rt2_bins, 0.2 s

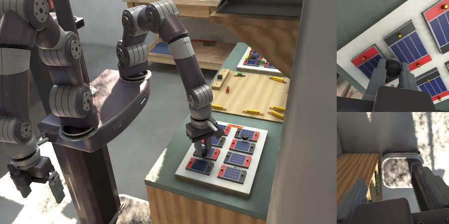R 101 -423 158, 0 1 -100, -99 -17 0, 94. L 420 -18 66, 4 3 -100, 70 71 4, 24. Base. Camera 680 -792 782, -37 75 -56, 91 40 -7

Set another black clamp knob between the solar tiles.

0 128 128 128 128 128 128 0 128 128 122 128 128 128 222 128 128 128
